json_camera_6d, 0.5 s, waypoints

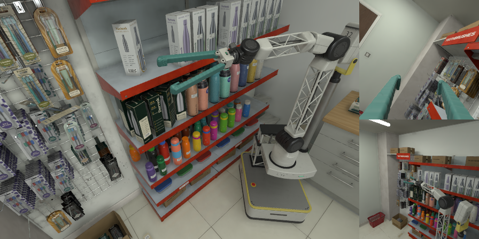R -52 -193 808, -92 32 -23, -39 -83 39, 134. Camera 1955, -9 -78 -62
{"arm": {"position": [-0.052, -0.193, 0.808], "rotation": [0.060, -0.451, -0.891, -0.390, -0.832, 0.395], "gripper": 0.134}}

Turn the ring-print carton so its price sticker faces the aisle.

{"arm": {"position": [-0.131, -0.329, 0.924], "rotation": [0.060, -0.686, -0.725, 0.136, -0.714, 0.687], "gripper": 0.134}}
